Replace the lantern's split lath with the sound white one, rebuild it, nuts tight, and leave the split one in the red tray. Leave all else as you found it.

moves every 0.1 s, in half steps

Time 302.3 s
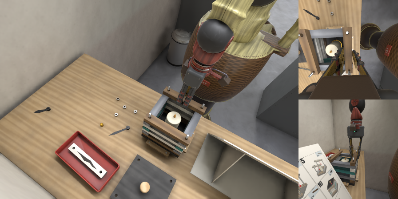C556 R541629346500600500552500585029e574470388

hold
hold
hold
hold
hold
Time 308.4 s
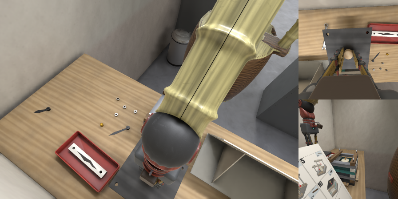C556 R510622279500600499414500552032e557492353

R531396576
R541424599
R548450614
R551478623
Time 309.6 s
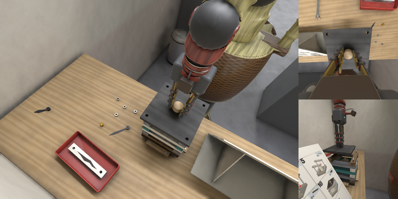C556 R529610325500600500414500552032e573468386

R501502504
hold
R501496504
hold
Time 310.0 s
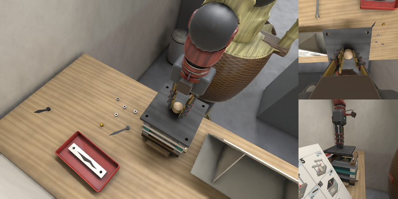C556 R529611325500600500414500552032e573468385

hold
hold
hold
hold
hold
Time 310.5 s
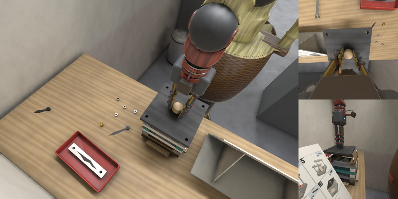C556 R529611325500600500414500552032e573468385

hold
R504496511
R509496519
R514496524
R514496524
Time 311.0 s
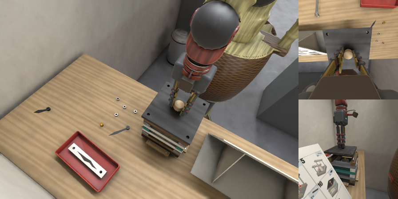C556 R531611328500600500414500552032e574467387

R512498520
R506500513
R501500508
R501502506
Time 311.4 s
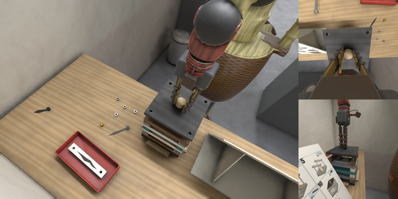C556 R532612330500600500414500552032e575466388

R501502504
R501502504
R501502504
R501502504
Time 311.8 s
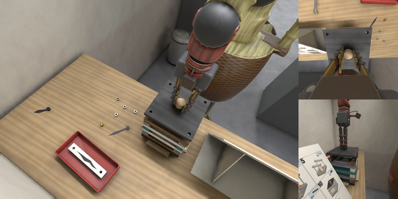C556 R532613331500600500414500552032e575467388

R501504504
R498502502
R498500502
hold
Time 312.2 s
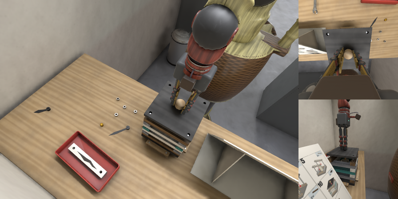C556 R532614331500600500414500552032e574467387

hold
R501508504
R501520504
R501524504
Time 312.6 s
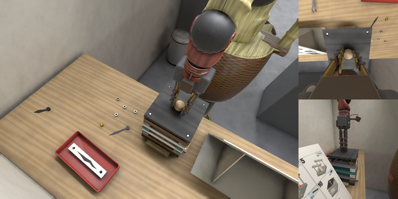C556 R532618331500600500415500552032e573468386

R500516502
R500506502
hold
hold
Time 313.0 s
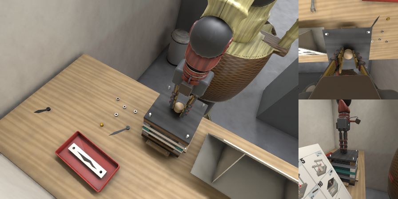C556 R532619331500600500414500552032e572470385

R499496504500500500519
hold
hold
R500496502
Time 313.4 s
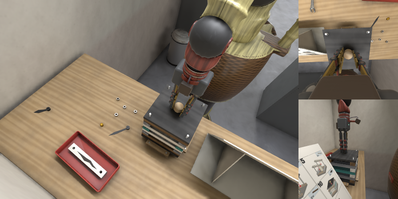C556 R532620331500600500415500552034e572470385

hold
hold
hold
hold
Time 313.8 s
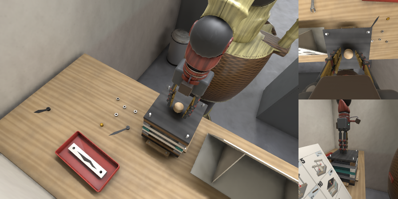C556 R532619331500600500415500552051e572470385

hold
hold
R501480504500500500476
R499462504
R493446505
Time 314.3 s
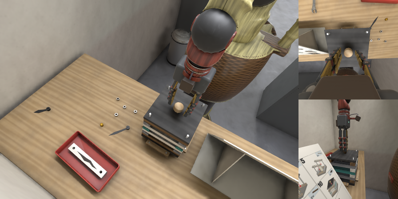C556 R532615331500600500414500552049e574468386

R484442513
R456448530
R427458549
R401476563
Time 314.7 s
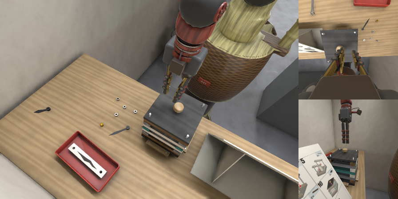C556 R522605337500600500414500552027e574465393

R390494571
R385510574
R387524574
R392540571
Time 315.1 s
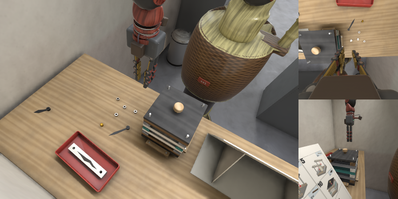C556 R498608351501600499414501552027e563467395

R400558568
R411578562
R424596552
R440612541
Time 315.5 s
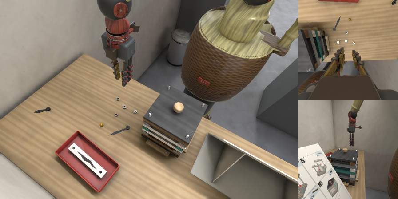C556 R480626363501600500415501552027e545478395

R456620530
R475622520
R488616512
R497596507
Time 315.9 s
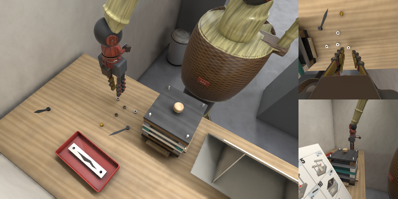C556 R474650367501600500415501552027e530493391

R500572502
R502546500
R504530501
R502512500
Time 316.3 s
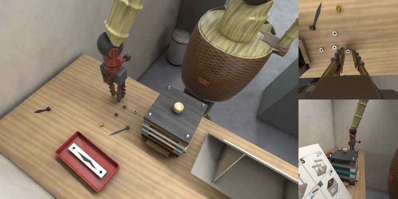C556 R474660367500600500415500552027e525501389

hold
R502496500
hold
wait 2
R504498497
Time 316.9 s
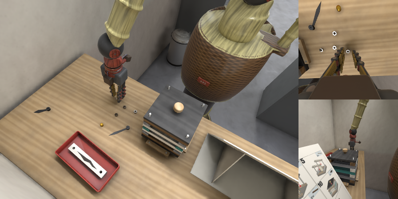C556 R474660367500600500415500552027e525502389

hold
hold
R504496499
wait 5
R502506502
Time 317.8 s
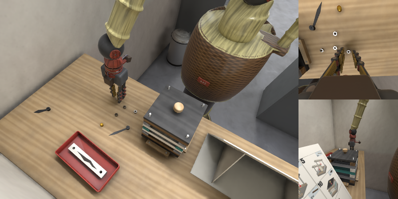C556 R474660366500600500415500552027e525502389

R501516504500500500479
R501520504
R502516502
hold
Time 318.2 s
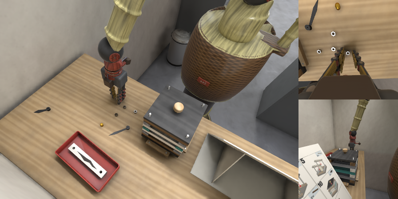C556 R473664367500600500415500552027e523505388

hold
hold
hold
R502498500
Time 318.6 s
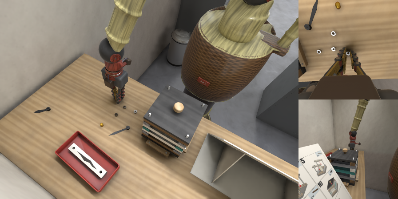C556 R474664367500600500415500552012e523505388

hold
hold
hold
R502478500500498500500
R502456500500496500500
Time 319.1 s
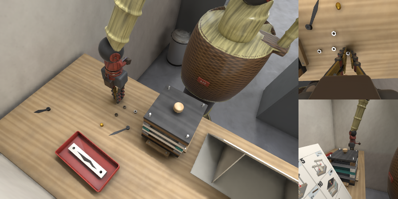C556 R473662366500600500414500551011e523505388

R504428499498484500500
R512410500500470498500
R517388495500444500500
R525378490500418500500
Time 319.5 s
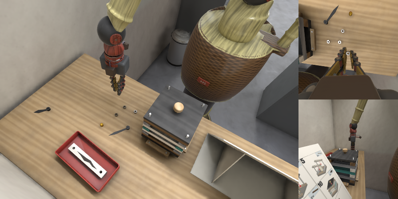C556 R476643366499600500403499524011e532492392

R540374485500402498500
R557376480502394498500
R575384473502392498500
R590398466502392498500
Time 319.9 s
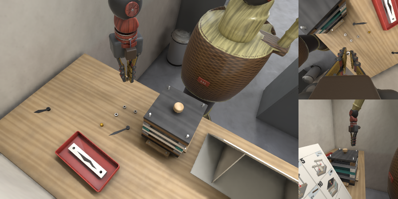C556 R488619362499600500412499452011e549475396

R603414462502392498500
R611428459500390498500
R620444455499390496500
R624458455499392496500
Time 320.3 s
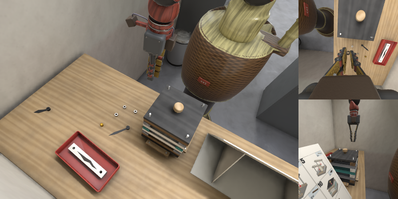C556 R511606353499600500471500404011e569464399

R628472454501392496500
R630482454501392496500
R630490454499394496500
R626498454499400496500
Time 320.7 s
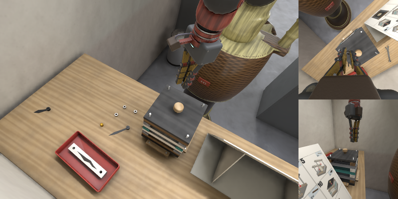C556 R538603343498600501544501410011e583460402

R615506460499420496500
R598514465499446496500
R567526476497470496500
R538534487497486496500
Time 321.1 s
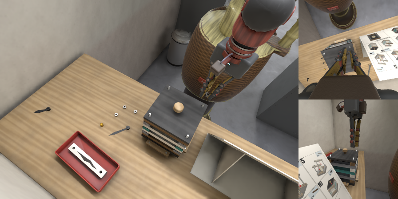C556 R555607337499600501572501430011e589460400

R516532497
R506522501
R501510504
R501504504
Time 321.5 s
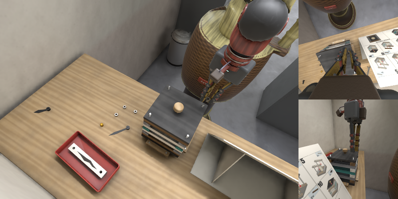C556 R557612337500600500572500431011e587462397

hold
hold
hold
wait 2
R499498504
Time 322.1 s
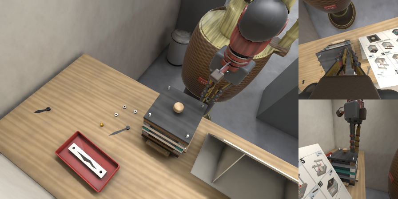C556 R557612337500600500572500431011e587462396

R497498507
hold
hold
hold
hold
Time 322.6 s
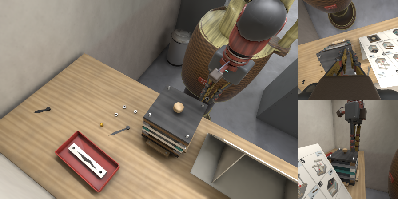C556 R556612337500600500572500431011e587462396

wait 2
R500500502
R500502502
R500506502
R500506502
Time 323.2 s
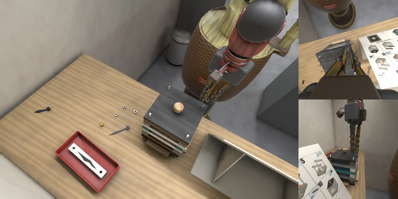C556 R556613337500600500572500431011e587463396

R501508504
R501506504
R501506504
R501506504
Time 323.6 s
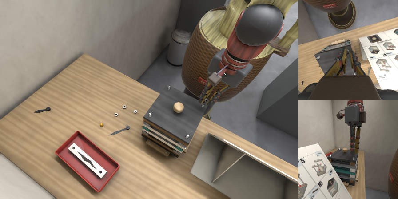C556 R557615337500600500572500431011e586463394

R498506502
R498506502
R498506502
R501508504
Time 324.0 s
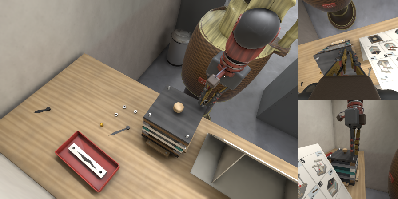C556 R557617337500600500572500431011e585464393

R500506502
R500506502
R500506502
R499508504
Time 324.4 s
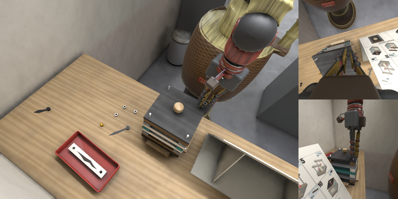C556 R557619337500600500572500431011e585465391

R499506504
R501506504
R500504502
hold
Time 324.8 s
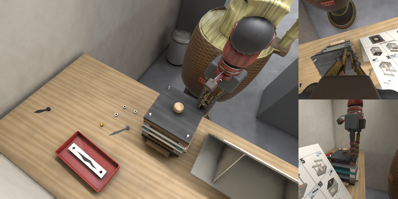C556 R557621337500600500572500431011e584466390

R501496504
hold
hold
hold
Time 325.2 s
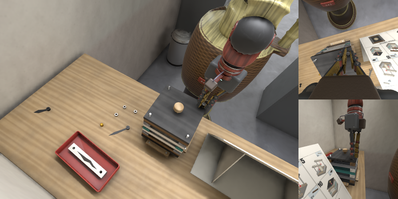C556 R557621337500600500572500431011e584466390

hold
hold
R501496504500548500500
R501496504500598500500
R501498504500620500500
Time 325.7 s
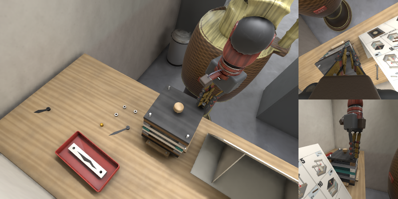C556 R557621337500600500546500411011e584466390

R501498504500622500500
R501498504500622500500
R501498504500624500500
R501498504500624500500
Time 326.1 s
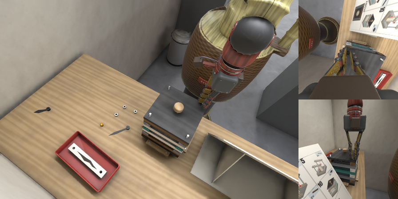C556 R556621337500600500463500407011e584466390

R501498504500622500500
R501498504500622500500
R501498504500622500500
R501498504500624500500
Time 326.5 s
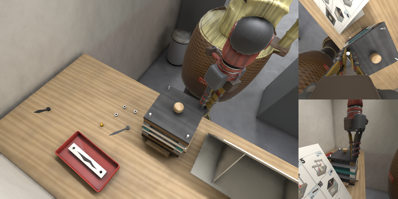C556 R556621337500600500405500468011e584466390

R503498504500624500500
R503498504500622500500
R503498504500622500500
R503498504500622500500
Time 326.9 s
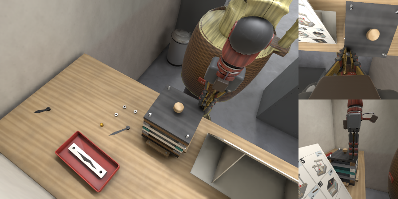C556 R556621337500600500415500552011e584466390

R503498504500622500500
R500498502500622500500
R500498502500622500500
R500498502500622500500
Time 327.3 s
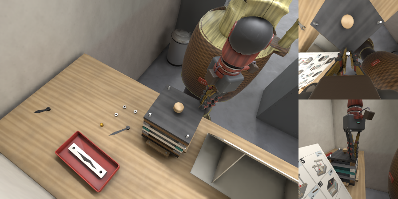C556 R556621337500600500485500599011e584466390

R500498502500622500500
R500498502500622502500
R500498502500622502500
R500498502498622502500
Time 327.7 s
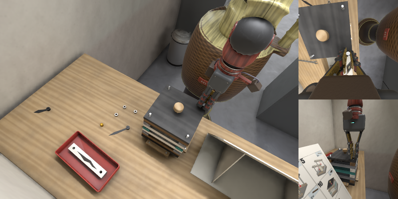C556 R557621337500600501566500575011e584466390

R500498502498622500500
R500498502498622500500
R498498502500614500510
R499498504500572500508
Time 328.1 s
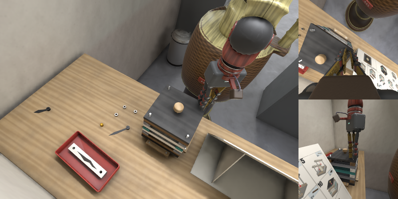C556 R557621337500600500600500500011e584466390

R499498504500528500500
hold
hold
hold
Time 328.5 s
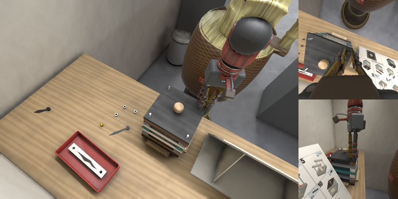C556 R556621337500600500599500487019e583466390

hold
hold
R500496502500450500500
R500496502500402500500
